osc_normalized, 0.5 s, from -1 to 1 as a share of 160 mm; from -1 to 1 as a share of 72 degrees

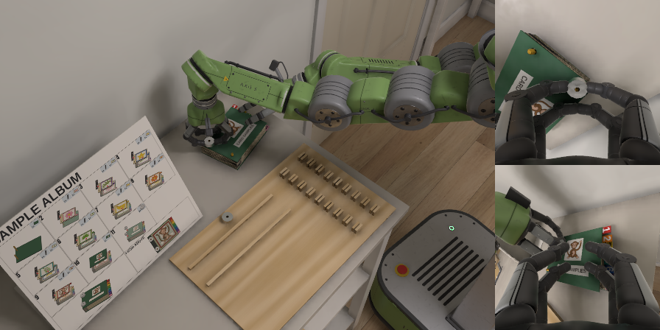R 578 424 71, 44 72 -54, 41 -69 -60, 22, tips 18 -19 147, 18 19 146, -18 18 146, -18 -19 146. L 598 543 36, 0 0 -100, 53 85 0, 18, tips 18 16 131, 18 -18 130, -18 -5 129, -18 5 129. Base. Camera -231 1064 1236, 47 -37 -80, -63 -78 -1

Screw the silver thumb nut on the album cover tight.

[0.000, 0.000, 0.000, 0.000, 0.000, 0.000, 0.65, 0.000, 0.000, 0.000, 0.000, 0.000, 0.000, 0.000, 0.000, 0.000, 0.000, 0.000, 0.000, -0.024, -0.028, 0.000, -0.001, 0.001, -0.281, 0.95, 0.000, 0.000, 0.000, 0.000, 0.000, 0.000, 0.000, 0.000, 0.000, 0.000, 0.000, 0.000, 0.000, 0.000, 0.000]
